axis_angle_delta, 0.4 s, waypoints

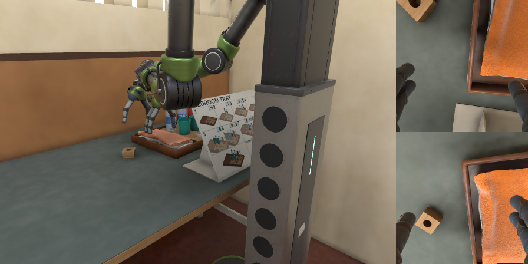R 615 -1 135, 1 8 -100, -3 -100 -8, 120, tips 0 -69 146, 12 67 147, -12 68 147. L 433 8 129, 0 7 -100, -3 -100 -7, 119, tips 0 69 146, 12 -67 147, -12 -67 147. Base. Camera -375 684 448, 63 -71 -31, -75 -66 0

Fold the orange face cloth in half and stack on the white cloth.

right position: -1.0 4.0 2.9; rotation: 0.99 0.14 0.10 1.7; gripper: 12.6; thumb: 0.0 -0.5 0.0; index: 0.0 0.7 -0.1; middle: 0.0 0.5 -0.1
left position: -1.0 4.8 1.6; rotation: 0.99 -0.04 0.13 1.8; gripper: 12.6; thumb: 0.0 0.5 0.0; index: 0.0 -0.6 -0.1; middle: 0.0 -0.7 0.0
base: 0.0 0.0 0.0
